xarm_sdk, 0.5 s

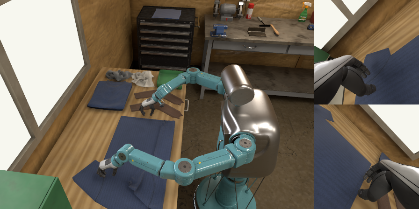R 623 -189 888, 0 0 -100, 100 0 0, 31, tips 15 24 124, 21 70 126, 4 70 125. L 743 315 899, 1 0 -100, -99 -11 -1, 32, tips 15 -23 125, 21 -70 125, 4 -71 125. Base. Camera 403 1005 1979, 10 -76 -64, -99 -13 1
right.set_servo_cartesian([623.2, -188.7, 888.1, 179.8, 0.0, 90.0])
right.set_gripper_position(278)
right.move_thumb(15.0, 23.9, 123.9)
right.move_index(21.1, 70.2, 125.6)
right.move_middle(3.9, 70.5, 125.3)
left.set_servo_cartesian([743.0, 315.3, 898.8, -179.5, -0.1, -83.7])
left.set_gripper_position(284)
left.move_thumb(15.4, -23.1, 124.8)
left.move_index(21.2, -69.8, 125.3)
left.move_middle(4.1, -70.7, 125.5)
base.move(0.0, 0.0, 0.0)

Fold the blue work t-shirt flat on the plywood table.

right.set_servo_cartesian([624.2, -188.3, 887.6, 180.0, 0.0, 90.0])
right.set_gripper_position(282)
right.move_thumb(15.2, 23.7, 123.9)
right.move_index(21.1, 70.6, 125.5)
right.move_middle(3.9, 70.7, 125.4)
left.set_servo_cartesian([743.9, 315.8, 898.3, -179.6, -0.2, -83.7])
left.set_gripper_position(288)
left.move_thumb(15.6, -22.8, 124.9)
left.move_index(21.1, -70.0, 125.3)
base.move(130.6, 1.5, 0.2)
